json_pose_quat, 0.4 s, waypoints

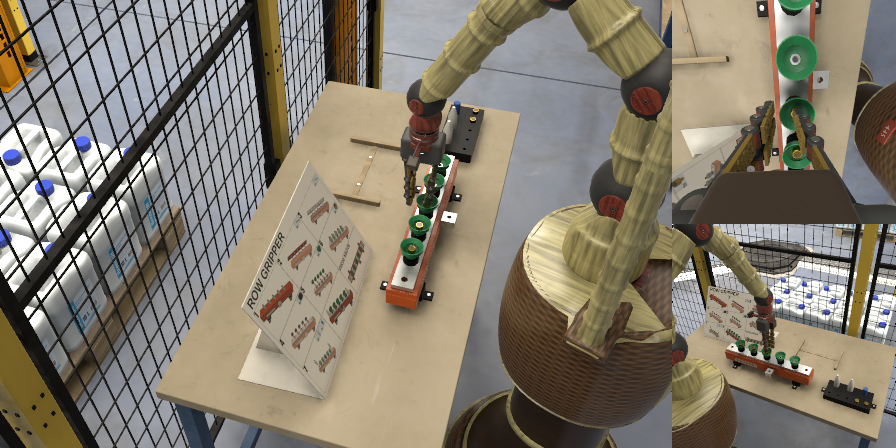R 462 -6 970, -1 -1 -100, -94 -33 1, 27. Base. Camera -142 1054 2136, 44 -54 -72, -79 -61 -2
{"arm": {"position": [0.462, -0.006, 0.970], "rotation": [0.005, 0.816, -0.577, 0.000], "gripper": 0.027}, "base": [0.000, 0.000, 0.000]}

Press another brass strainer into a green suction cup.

{"arm": {"position": [0.470, -0.050, 0.990], "rotation": [-0.002, 0.816, -0.579, 0.004]}}
